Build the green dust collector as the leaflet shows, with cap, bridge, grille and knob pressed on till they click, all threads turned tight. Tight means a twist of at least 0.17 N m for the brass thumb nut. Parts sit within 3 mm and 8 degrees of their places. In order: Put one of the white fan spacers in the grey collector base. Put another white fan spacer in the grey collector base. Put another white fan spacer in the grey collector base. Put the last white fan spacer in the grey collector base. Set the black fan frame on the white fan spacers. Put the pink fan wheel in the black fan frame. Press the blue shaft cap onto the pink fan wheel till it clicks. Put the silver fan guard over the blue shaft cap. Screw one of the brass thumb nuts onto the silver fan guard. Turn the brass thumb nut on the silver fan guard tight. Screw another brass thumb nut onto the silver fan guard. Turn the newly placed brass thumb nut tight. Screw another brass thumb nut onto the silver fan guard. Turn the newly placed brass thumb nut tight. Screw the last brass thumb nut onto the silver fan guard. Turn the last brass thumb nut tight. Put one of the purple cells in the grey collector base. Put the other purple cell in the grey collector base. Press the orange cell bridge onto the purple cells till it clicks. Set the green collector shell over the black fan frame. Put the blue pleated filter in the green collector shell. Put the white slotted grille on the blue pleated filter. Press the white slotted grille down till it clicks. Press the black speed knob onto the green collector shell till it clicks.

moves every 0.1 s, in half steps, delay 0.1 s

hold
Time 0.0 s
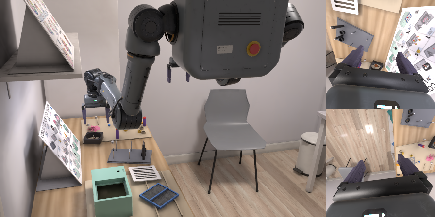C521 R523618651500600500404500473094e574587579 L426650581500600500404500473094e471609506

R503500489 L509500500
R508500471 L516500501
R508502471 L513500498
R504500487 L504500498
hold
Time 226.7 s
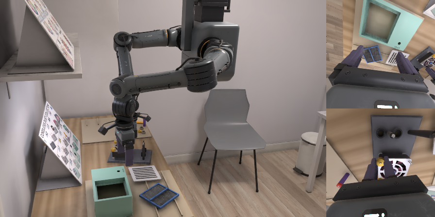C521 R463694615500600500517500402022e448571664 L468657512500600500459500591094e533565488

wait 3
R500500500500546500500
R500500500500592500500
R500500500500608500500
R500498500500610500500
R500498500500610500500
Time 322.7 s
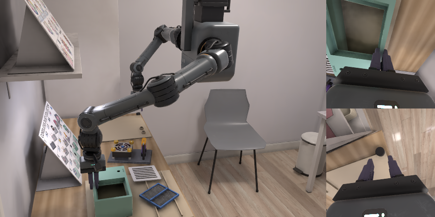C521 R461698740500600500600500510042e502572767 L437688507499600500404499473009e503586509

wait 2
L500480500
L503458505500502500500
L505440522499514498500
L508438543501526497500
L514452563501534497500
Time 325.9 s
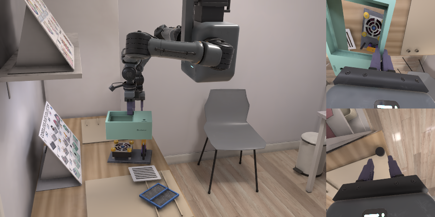C521 R461698740500600500600500510042e502572767 L463653619500600501499499600009e477555554

L502532508500504500500
L501518502
L499508498498500501500
hold
L499500498
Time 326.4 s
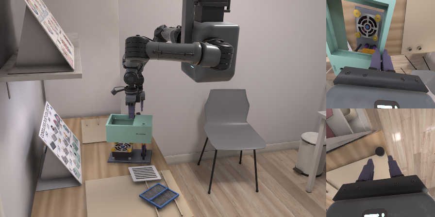C521 R461698740500600500600500510042e502572767 L463660621500600501502499600009e477559556

hold
L500498500
hold
hold
hold
L499514498
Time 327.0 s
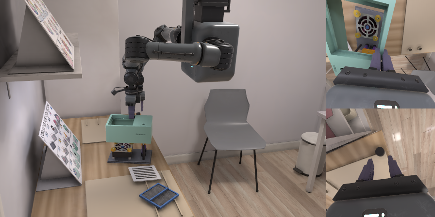C521 R461698740500600500600500510042e502572767 L463660621500600501502499600009e477559556

L499534498
L502552499497502499500
Re500500500 L500564500e497536520
L500570500e497540521
L500568500e500540518
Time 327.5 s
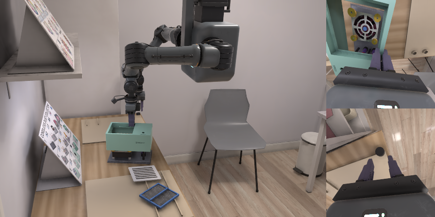C521 R461698740500600500600500510042e502572767 L463674621501600500503500600009e476566558

L500556500496500502500e502536513
L499542498e501526515
L501524497e501514511
L499508498e501504502
Le500502504
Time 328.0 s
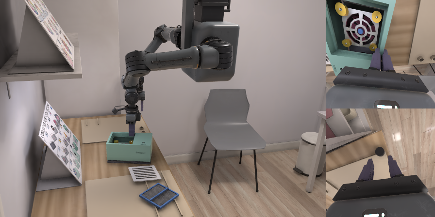C521 R461698740500600500600500510042e501571767 L463686621500600499503501600009e476575562

L500498500
hold
hold
L500504500
L499510498
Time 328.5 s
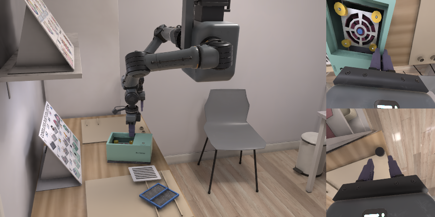C521 R461698740500600500600500510042e501571767 L463686621500600499503501600009e476575562

L500510500
L500506500
L500502500
hold
hold
L500502500500500500511
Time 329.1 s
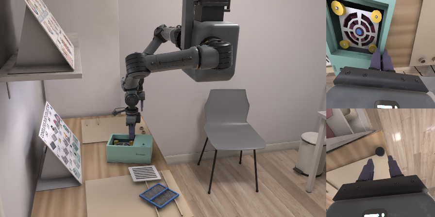C521 R461698740500600500600500510042e501571767 L463688621500600499503501600009e477577562

hold
hold
L500502500
hold
hold
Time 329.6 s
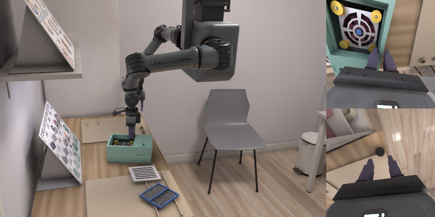C521 R461698740500600500600500510042e501571767 L463689621500600499503501600020e477577562

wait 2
L500480500
L499456498
L502430490500496500500
L509418478500492500500e501442462
L519442450500484500500e506456441
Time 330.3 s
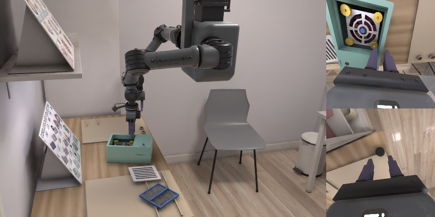C521 R461698740500600500600500510042e501571767 L464677619500600499501501600020e476568557

L532478421499480498500e516480420
L537506405499478498500e523498409
L538520402500476500500e528504409
L537524405502476499500
L536524403502478499500
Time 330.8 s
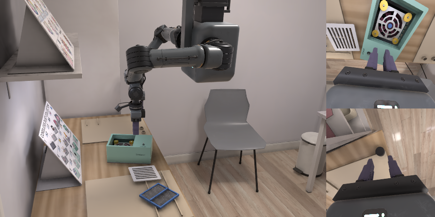C521 R461698740500600500600500510042e502572767 L471674599500600499483501599020e481566538

L536524403499478498500
L537524405499476498500
L537524405500476500500
L537524405500478500500
L538524402500478500500e583520420
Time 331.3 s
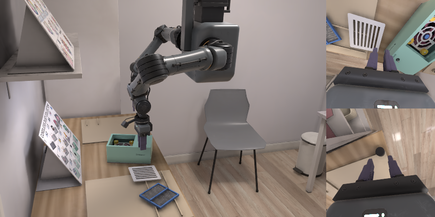C521 R461698740500600500600500510042e502572767 L481680573500600500461500592020e495569514

L537524405500476500500e598532419
L537524405500476500500e602528428
L536524403498478501500e596514442
L536522403498478501500e602512448
L537522405500476500500e605512455
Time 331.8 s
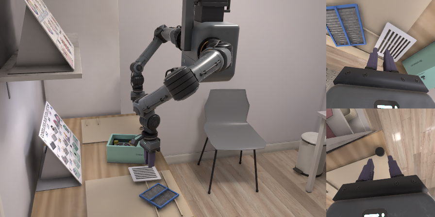C521 R461698740500600500600500510042e502572767 L491687546500600500442500582020e521574494

L537524405500476500500
L534524409500478500500
L527522426500482500500
L519518450500488500500
L509514473
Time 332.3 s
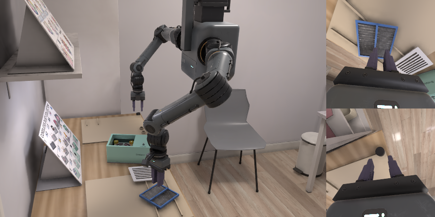C521 R461698740500600500600500510042e502572767 L501694520500600500426500567020e546576485

L503512489500498500500
L501510497
hold
hold
hold
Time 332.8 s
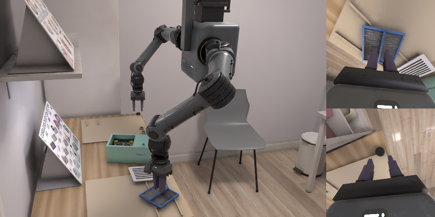C521 R461698740500600500600500510042e502572767 L502696518500600500425500566020e546577485

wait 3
L499512503
L499522503498498501500
L501526502
L501524502e499518503
L500516500
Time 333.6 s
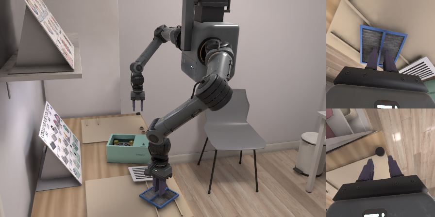C521 R461698740500600500600500510042e502572767 L502701518500600499424501565020e544578486

L500508500
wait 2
L500500500500500500480
hold
L500500500
hold
